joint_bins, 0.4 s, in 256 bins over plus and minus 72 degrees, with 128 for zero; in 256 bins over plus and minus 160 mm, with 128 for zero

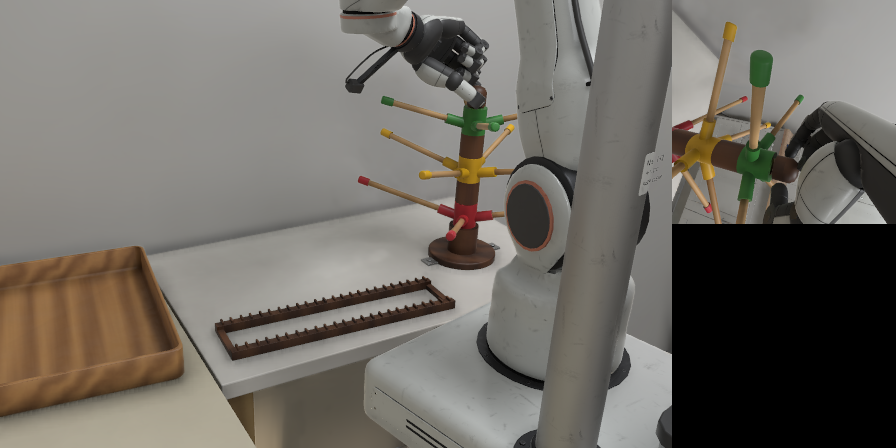R joints 15 15 108 -94 80 26, 479 -362 301, -61 -55 -57, 68 -74 -1, 24, tips 24 35 154, 24 98 157, 9 62 104, -14 57 90, -31 56 83. Torso joints 539. Base. Camera -327 658 617, 70 -59 -40, -64 -77 2

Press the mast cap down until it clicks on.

127 127 125 129 130 124 46 128 128 128 128 128 128 128 128 129 128 128 130 129 127 128 128 128 128 128
